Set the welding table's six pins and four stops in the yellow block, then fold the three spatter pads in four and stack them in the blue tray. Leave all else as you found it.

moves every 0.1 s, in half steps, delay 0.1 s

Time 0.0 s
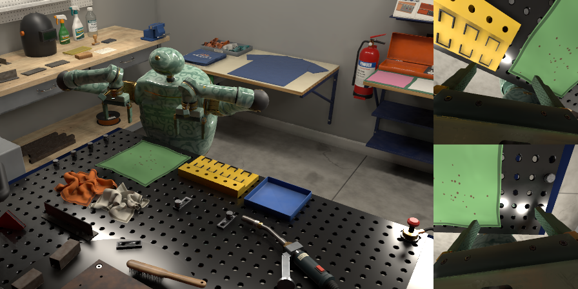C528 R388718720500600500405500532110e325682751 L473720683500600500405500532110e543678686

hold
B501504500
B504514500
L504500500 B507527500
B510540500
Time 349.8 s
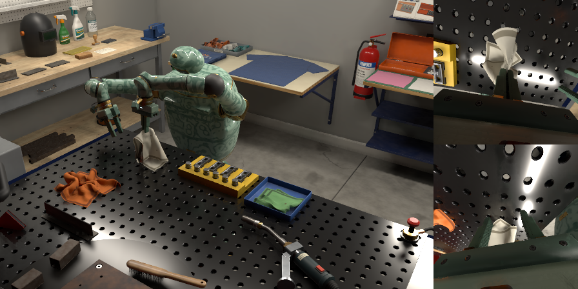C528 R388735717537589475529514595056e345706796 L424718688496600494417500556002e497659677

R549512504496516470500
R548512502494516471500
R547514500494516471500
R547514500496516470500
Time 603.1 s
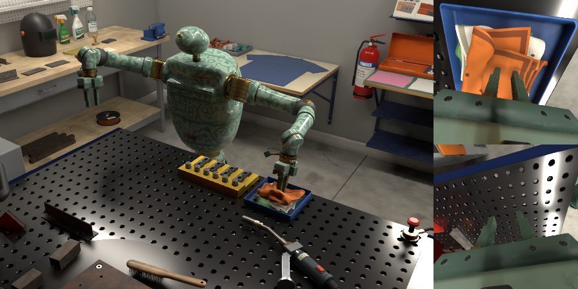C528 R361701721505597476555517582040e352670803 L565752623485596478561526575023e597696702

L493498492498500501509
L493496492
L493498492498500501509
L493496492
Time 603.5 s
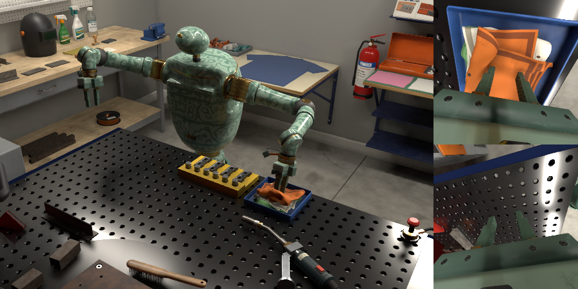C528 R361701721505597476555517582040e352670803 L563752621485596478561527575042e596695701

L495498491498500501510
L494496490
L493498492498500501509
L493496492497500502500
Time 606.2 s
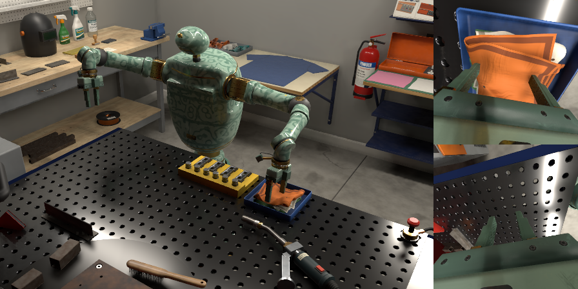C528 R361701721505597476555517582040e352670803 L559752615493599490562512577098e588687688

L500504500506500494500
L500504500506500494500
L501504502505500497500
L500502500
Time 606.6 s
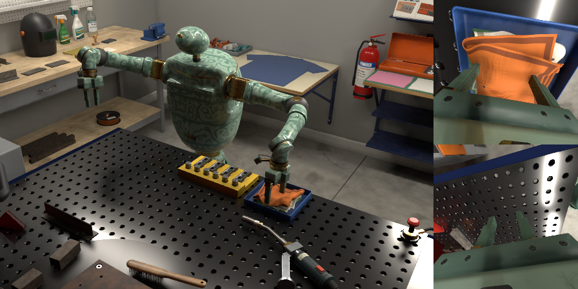C528 R361701721505597476555517582040e352670803 L559753615497600496563505578098e585685685

hold
hold
hold
L500494500
L501484502
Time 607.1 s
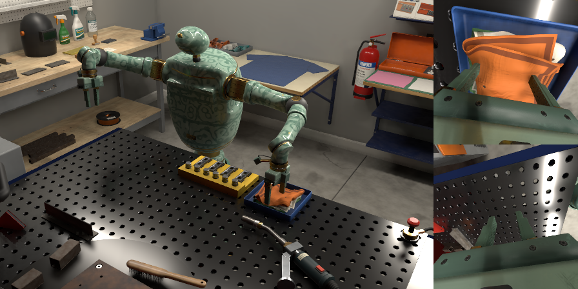C528 R361701721505597476555517582040e352670803 L559753615497600496563505578098e584685684

L501474502
L500466500
L500462500
L498458501
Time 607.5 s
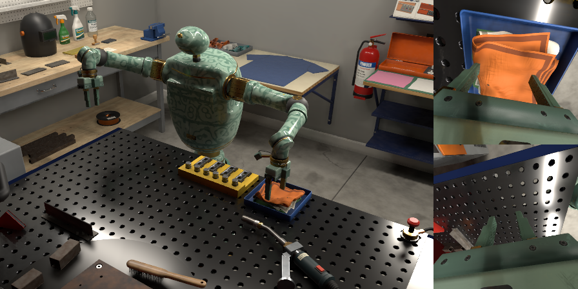C528 R361701721505597476555517582040e352670803 L559747615497600496563505578098e585685685

L498456504
L498456504
L495456503
L493458504
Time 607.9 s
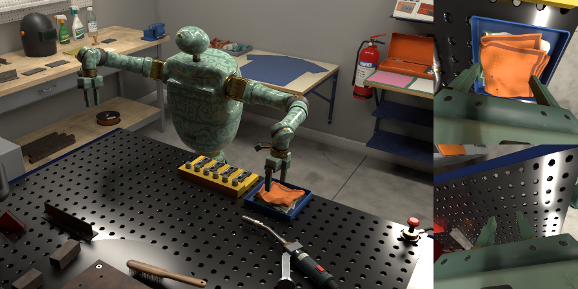C528 R361701721505597476555517582040e352670803 L558738616497600496563505578098e585684686

L491458505
L492460507
L491460505
L491466505
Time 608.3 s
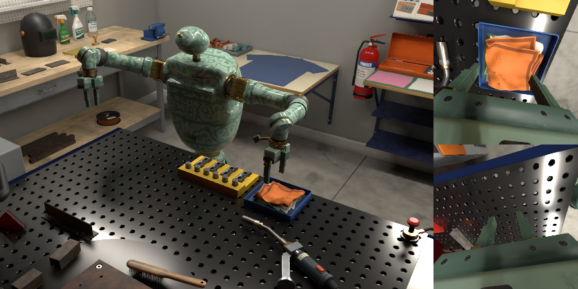C528 R361701721505597476555517582040e352670803 L556729617497600496563505578098e585683685

L493474504
L497480502
L499490503
L501496502
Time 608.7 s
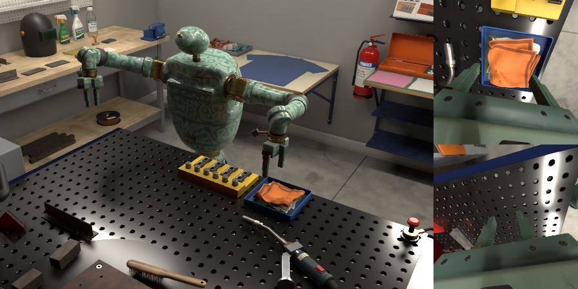C528 R361701721505597476555517582040e352670803 L555724617497600496563505578098e584681685

hold
hold
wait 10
L490490506498498501500
L479478512497496502500
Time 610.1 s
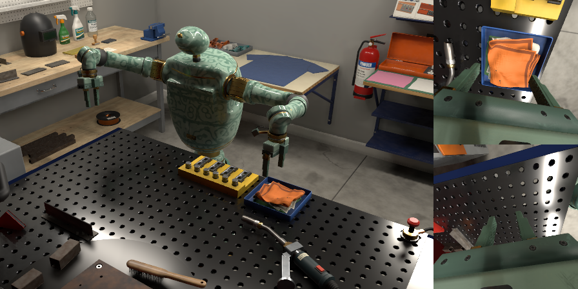C528 R361701721505597476555517582040e352670803 L555724617497600496563505578098e584681685

L467464519495494503500
L457454526494494506500
L446450530494492506500
L439450534494490506500
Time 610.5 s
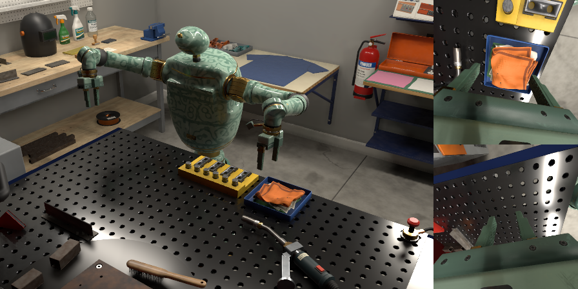C528 R361701721505597476555517582040e352670803 L548717621495600492559509580098e585681686

L431456541494492506500
L429466545496492505500
L425476547500492504500
L425484547500492504500e487476494
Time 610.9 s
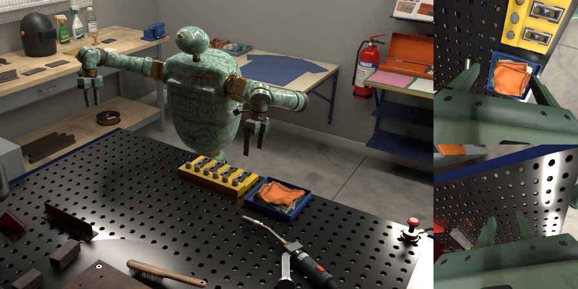C528 R361701721505597476555517582040e352670803 L534708629492599487554515583098e585679685

L424486548499494503500
L424484548498494504500
L424486548499492505500
L425486550500492504500
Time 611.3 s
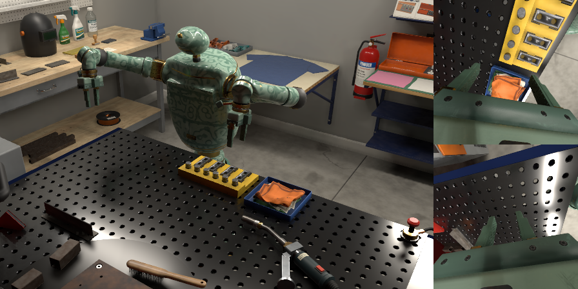C528 R361701721505597476555517582040e352670803 L518704639491598485549518586098e581674683

L425486550500494504500
L424486548499494505500
L424486548499494505500
L424486548499494503500
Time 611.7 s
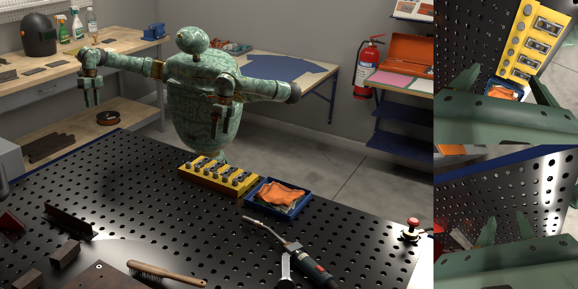C528 R361701721505597476555517582040e352670803 L502702649489598483543520588098e574667679

L422484549499492503500
L422486549499492505500e444450489
L425486547499494505500
L426484549499494505500
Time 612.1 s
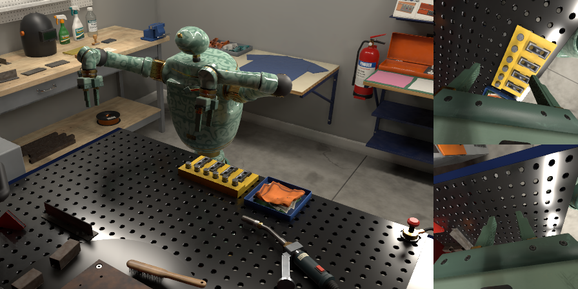C528 R361701721505597476555517582040e352670803 L485699659488597481537522590098e563657676

L432486545500494504500
L437488540499494503500
L450490530499496503500
L466492520499496503500
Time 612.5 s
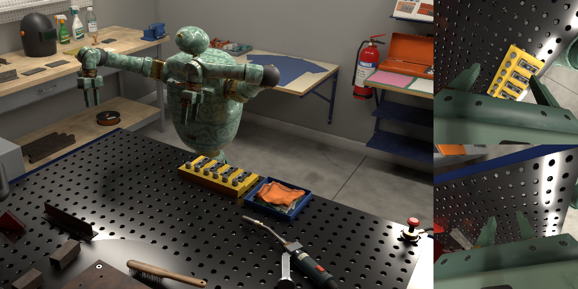C528 R361701721505597476555517582040e352670803 L471696668487597479533524591098e550648675

L482496513499498503500
hold
hold
hold
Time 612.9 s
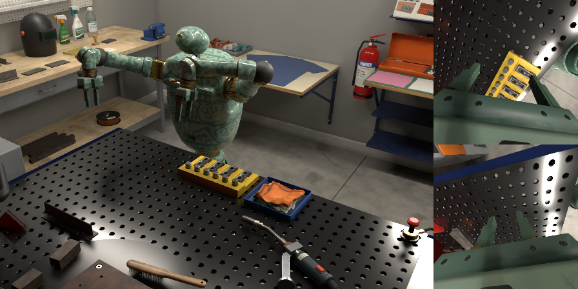C528 R361701721505597476555517582040e352670803 L466695671486597478531525592098e545645675

hold
hold
hold
hold
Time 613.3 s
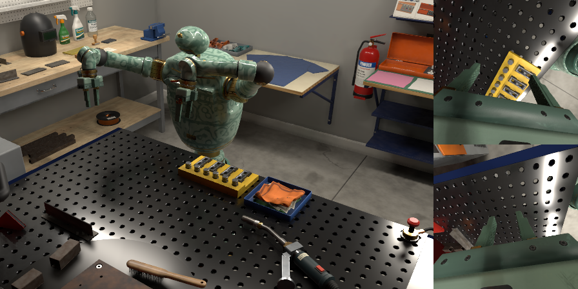C528 R361701721505597476555517582040e352670803 L466695671486597478531525592098e545645675

hold
hold
hold
hold
